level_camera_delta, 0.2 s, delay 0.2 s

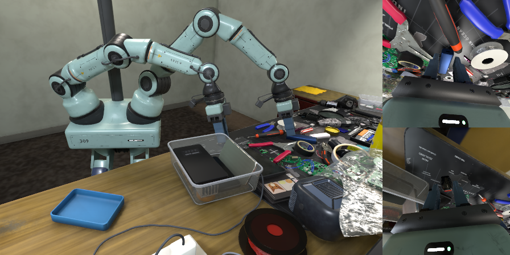R 122 380 760, 27 95 -16, 33 7 94, 34. L 387 382 837, 35 93 -13, 36 0 93, 36. Camera 1257, 1 42 91, 100 -3 0

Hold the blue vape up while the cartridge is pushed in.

R500512500 L500512500
